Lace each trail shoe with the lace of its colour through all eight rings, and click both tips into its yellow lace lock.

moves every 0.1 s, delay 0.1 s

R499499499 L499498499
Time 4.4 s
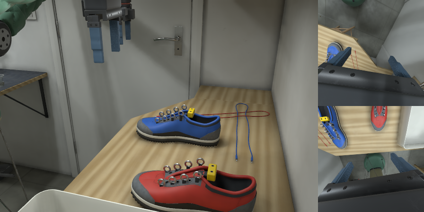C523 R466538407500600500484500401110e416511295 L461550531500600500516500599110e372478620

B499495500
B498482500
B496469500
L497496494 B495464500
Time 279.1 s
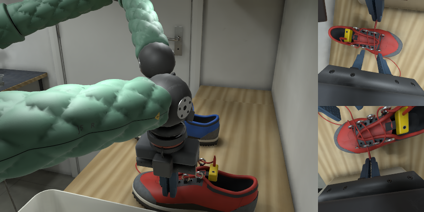C523 R499599361504599511595500470004e405525270 L505591391518592464408529526036e457496524

R497490492494501499500 L516490538495501509500e497528531
R497484496495497495500e500490502 L517492537495501509500e497529529
R498476500496494490500e497487499 L517492537495500509500e496527525
R500466506495494485500e495486498 L515491534495500508500
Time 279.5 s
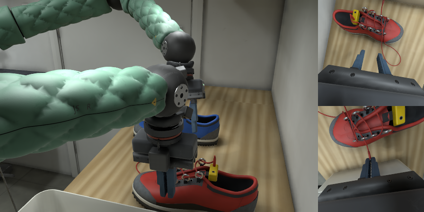C523 R498595357506600502595495470004e404520270 L513587407505590457405518525036e454505541

R502459512495494483500e497484501 L512492528496500507500
R505459523496496486500e507482511 L507494517498500504500
R509464533498497489500e518486521 L503498508499500502478
R514477542499499494500e528491530
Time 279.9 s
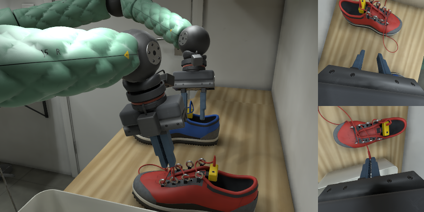C523 R500579363528596496594472479004e401511270 L518584419496588452404509525036e451511549

R516490547e534497536
R516505548504500499500e533506535
R515516547508500500500
R512525539511499500500 L497500495
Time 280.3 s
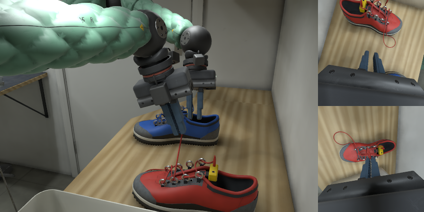C523 R507574382533594497592467479004e413508283 L519585419496587452403509525014e451512550

R510529531512499500500 L495502488
R507530521512499501500 L493505481
R506526513510499501500e508529504 L494506478
R504516507507499500500 L495505483
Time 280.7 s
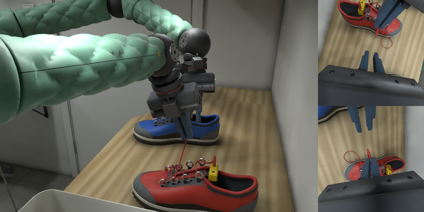C523 R512587397532594513593472475004e420520288 L517586415496588452403509525014e453512547

R502507504504499500500 L496502490
R501501502 L497500496
hold
hold
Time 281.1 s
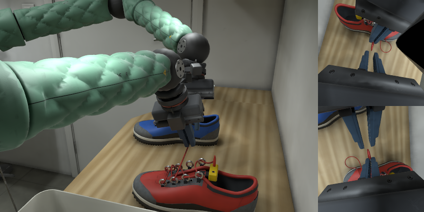C523 R514592399531593520593474475004e421524288 L516588410496588452403509524014e454512543

hold
L499499499
hold
R498499499 L499498498
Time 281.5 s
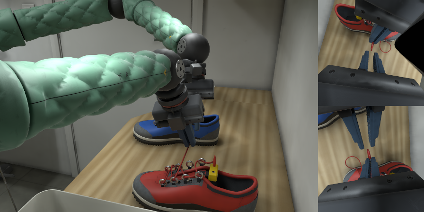C523 R514592399531593520593474475004e421524288 L516588410496588452403509525014e455512543

L499498498
L498499498
R499498499
hold
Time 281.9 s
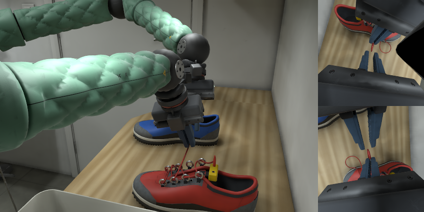C523 R514592399531593520593474475004e421524288 L516588409496588452403509525014e455512543

hold
L499501497
L498504494
L498508492499500500500
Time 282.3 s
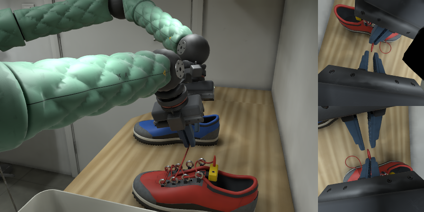C523 R514592399531593520593474475004e420524288 L516589408496588452403509525014e455513542

L498509491
L498505494
L498501497
hold
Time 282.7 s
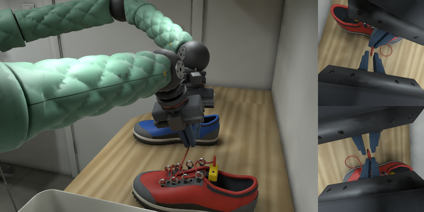C523 R514592399531593520593474475004e420524288 L516593406496587451403509524014e456515540

hold
L499499499500499500486
L499499499
hold
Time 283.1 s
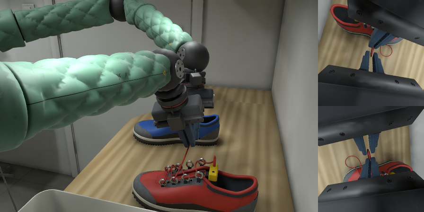C523 R514592399531593520593474475004e420524288 L515593405496587451403509524005e456515540

hold
R499499500500500500510
hold
hold
hold
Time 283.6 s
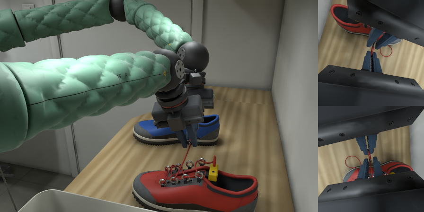C523 R514592399531593520593474475014e420524288 L515593405496587451403509524004e456515540

R499498499500500499522
R498497495499500499500
R496496489498501499500 L499499499
R493495480497501499500 L499501495499501501500
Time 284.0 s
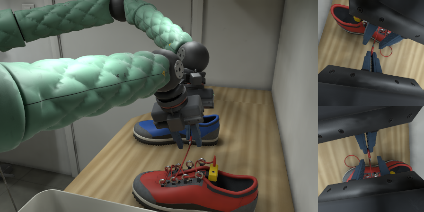C523 R514592397532593519593473475036e420524287 L515593405496587451403509524004e456515540

R491495473496501498500 L499503490498502503500
R490494469496502497500e487496485 L498506484497502505500
R490494469496502498500e487494486 L498507480497502506500
R491495471496501498500 L498507481497503505500
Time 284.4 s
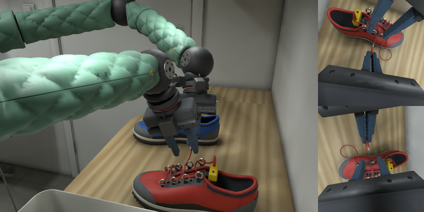C523 R510590386535593513591469474036e414522281 L515595400490585448403504526004e458519537

R492495475496501498500 L498505483498502504500
R494496484497501499500 L498503489
R496497491 L499500494
R498498498499500500500
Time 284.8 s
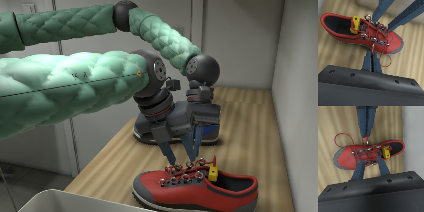C523 R507589376537592508590466475036e408520275 L515598394484583447404500528004e461524531

hold
L499499501
R499499501
hold
hold
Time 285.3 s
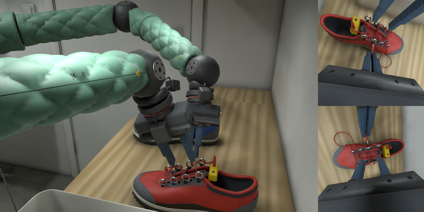C523 R507589376537593507590466475036e408520274 L515598393484583447404500528004e461524530

L499498502
R499499502 L499498503
hold
hold
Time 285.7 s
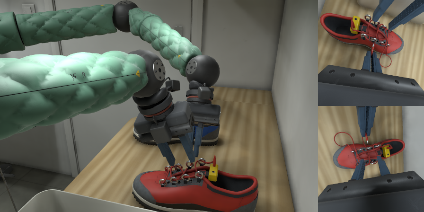C523 R507589376537593507590466475036e408520274 L515598394484583447404500528004e461524531

R499498501
hold
R500499501500500500474
R501501503
R503503505
R506506507
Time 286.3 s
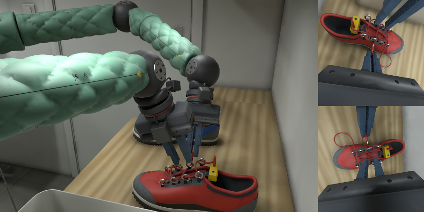C523 R508590377537593508590466475010e408520275 L515598394484583447404500528004e461524531

R507508507 L499499500499500500500
R506509505 L499499499e503506493
R505509504 L498500498499499500500e503503492
R502509503 L498500495499498500500e503505492
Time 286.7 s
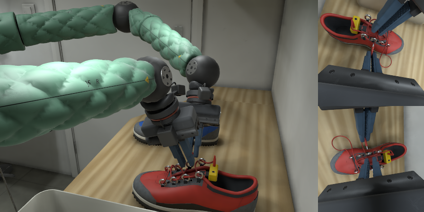C523 R511593379537593507590466475010e411522278 L515598394484583446404500528004e461524531

R500507502 L497500494e504509491
R499503501 L497499493500499500500
R498500501 L497498493
L497498492
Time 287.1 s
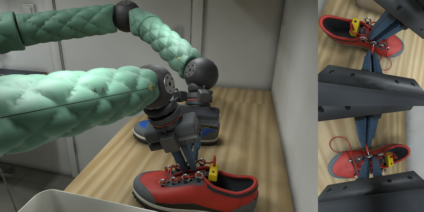C523 R512597380537593507591466475010e413524279 L514599391485582445403500526004e462524529

L497498492
L497498492
L497498494
hold
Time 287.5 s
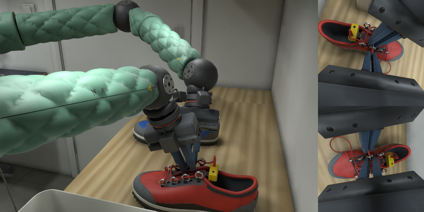C523 R511597380537593508590466475010e413524279 L513599387485582445403500526004e462523527

hold
R499498501500500500490 L499498500
hold
hold
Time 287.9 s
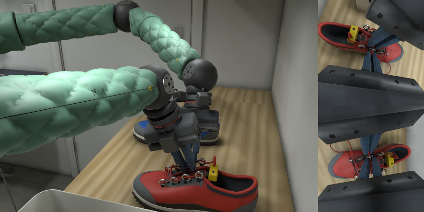C523 R511597380537593508590466475010e413524279 L513599386485582445403500526004e463523526

hold
L499499501500500500510
hold
hold
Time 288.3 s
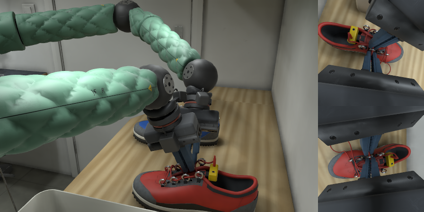C523 R511597380537593508591466475004e413524279 L513599386485582445403500526012e463523526

hold
L499498501
R499499499499500500500 L499497503
R498498498498500500500 L499495506500500500522
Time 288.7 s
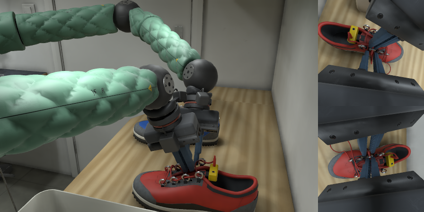C523 R511597380537593507591466475004e413524279 L513599387485582445403500526014e463523526

R497497496496502501500 L500493510
R496496494493503502500 L500491513
R496496495492503502500e509492512 L499490515
R497496495492503502500e509493512 L500490515
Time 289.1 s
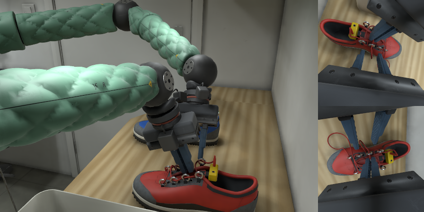C523 R510596378535594500591466475004e413522280 L513596391485582445403500526036e461523529

R498497497495502501500e508497510 L500492511
R498498499497501500500 L499494507
L499497504
hold
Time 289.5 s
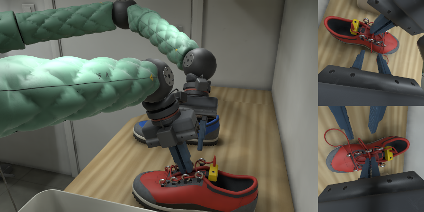C523 R510596376534594492590465475004e415518282 L513593395485582445403500526036e460521533

hold
hold
R499498499501499500500
R500497498503499500500
R500497496504499500500
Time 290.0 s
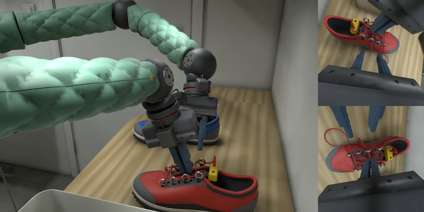C523 R510596376534594494591465475004e415518282 L513594395485582445403500526036e460521534

R500496495505498499500
R499495495504498499500 L499498500
R498495494
R498495494497501501500
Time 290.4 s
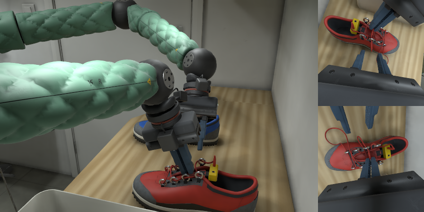C523 R510595374535594500591466475004e412520278 L513593395485582445403500526036e460521534

R498494494494502501500
R497495496494502501500
R497496497496502501500
R498497498
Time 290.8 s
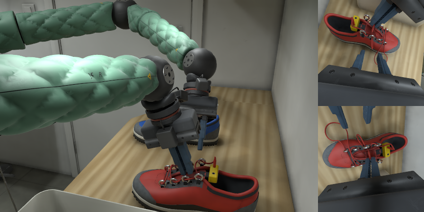C523 R509593372533594493591466475004e412518279 L513593395485582445403500526036e460521534

hold
R499498499499500500500
hold
hold
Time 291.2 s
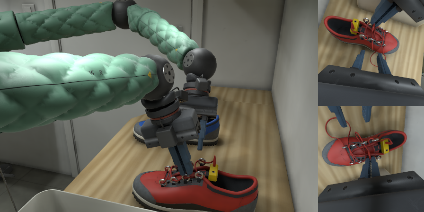C523 R509593371533594491591466475004e412517279 L513593395485582445403500526036e460521534

R498497501504499501500 L499493500502499496478
R497494502509497503500 L499486498505499492500
R497491502515494506500 L499478491509498486500e500462479
R499490502520492508500 L499474486512498482500
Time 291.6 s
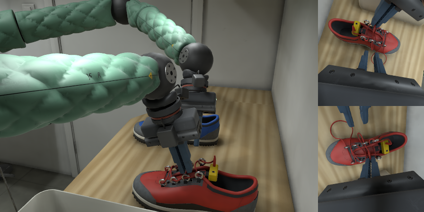C523 R509592372530595500593471475004e410518277 L514590395493586449403506525014e459517533

R503490501523492508500e492526488 L498470481514498480500
R507490501524492508500 L498473480514497481500
R508490502522493508500 L499482482510497485500
R507491503519493508500 L500490485507498489500
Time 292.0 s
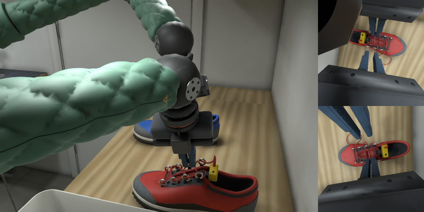C523 R511588372516592536598491480004e406527271 L513579386520592467408529525014e456492519

R505494503512495505500 L500498491
R502496503506498503500 L499501495
R500497502502499501500 L499501499
hold
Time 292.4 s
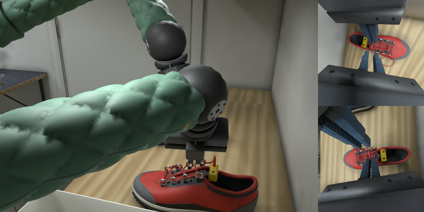C523 R513586373507586551599500485004e406535271 L513579382527592471409534525014e455485511

hold
L499498500
L499499500
L500502499501500500500
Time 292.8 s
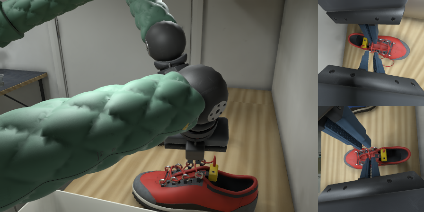C523 R513586372507586551599500486004e406536270 L513579382527592471409534525014e456485510

L501506497
L502509494501501499500
L502511492502501499500e508510481
L500507495
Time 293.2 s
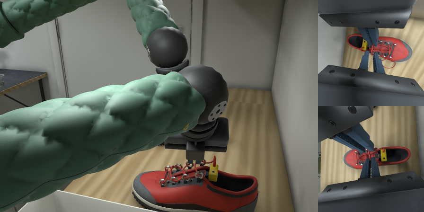C523 R513586372507586551599500486004e406536271 L514582380527592472410534526014e457487507

L500502498
L499500501
L499499502500500500500
hold
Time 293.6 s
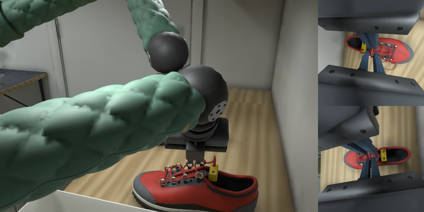C523 R513586372507586551599500486004e406535271 L514584378527592473410534527014e457487504

L499498501500500500486
hold
hold
hold
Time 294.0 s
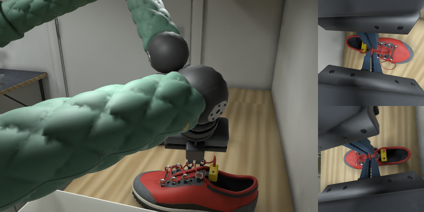C523 R513586372507586551599500486004e406535271 L514584378527593473410534527004e457487504

R499498501500501500510
hold
hold
hold
R499499500500500500522
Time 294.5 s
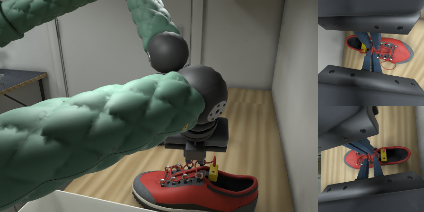C523 R513586372507586551599500485014e406535270 L514584378527593473410534527004e457487504

R498498496499500500500
R496498490498500500500 L500499501501499500500
R494499482497501500500 L500502502503498499500
R493502477497501500500e495500495 L501506503505497498500
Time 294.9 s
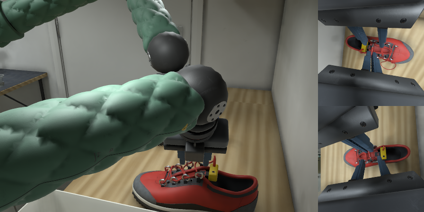C523 R512586370507586550599500485036e404535269 L515584378527593474410534526004e457487504

R494502480497501500500 L502508502505497498500
R496502486 L503508501504498498500
R498502494 L502509501503499499500
L501504501
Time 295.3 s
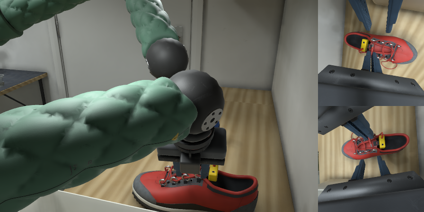C523 R510587361508588547599500484036e400534266 L516588379530594482410534525004e458485498

L500500501
L499498501
hold
hold
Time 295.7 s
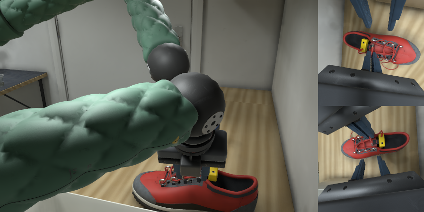C523 R510587361508588547599500484036e400534265 L516590379530594483409534525004e458485497

R500500502500500500478 L499499500498501500500
R501501503 L500501500497501501500
R502503505 L501503500496502502500
R503505506 L501503499494504502500
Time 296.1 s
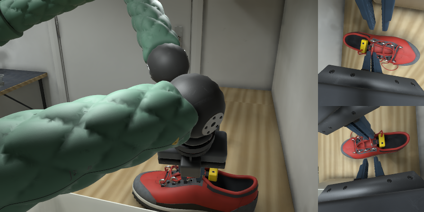C523 R510588361508588547599500484014e400535266 L516590378530593481410534525004e458486498

R503506507 L501503499492504502500
R503505507 L500504498492504502500
R503505506 L499502495494503501500
R503506506 L498502493496502501500
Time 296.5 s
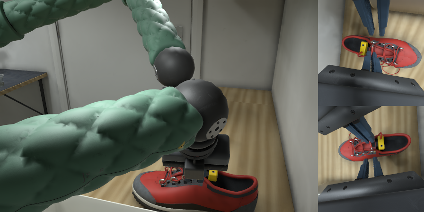C523 R512591364508588547599500484014e402536267 L517592377525592470410534527004e460493504

R503506505499501500500 L498501493
R503506505 L498501493
R502504504500500500500 L497500494
R501503503 L497500495
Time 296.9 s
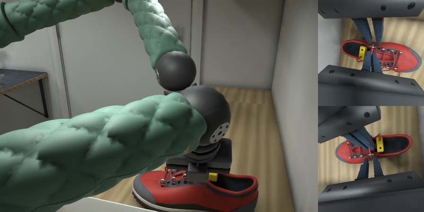C523 R514594365508588546599500483014e404538269 L517593374524591466410534528004e461496503

L498500497
R500499501500500500486
hold
hold
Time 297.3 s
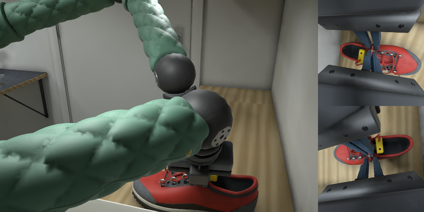C523 R515595366508588546599500483014e405538270 L516594372524591466410534528004e462496502

R499498501
L499498501500500500510
hold
hold
